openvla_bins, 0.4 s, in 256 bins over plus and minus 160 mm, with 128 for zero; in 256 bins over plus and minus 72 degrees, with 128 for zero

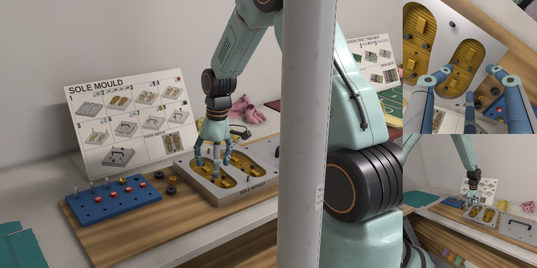R 36 87 1109, -4 90 44, -82 22 -53, 72, tips 0 -45 153, 38 22 153, -38 22 153. Base. Camera 657, 3 -90 -44

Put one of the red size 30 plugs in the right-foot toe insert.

128 128 128 128 128 128 255 128 114 124 136 133 125 119 133 126 128 128 128
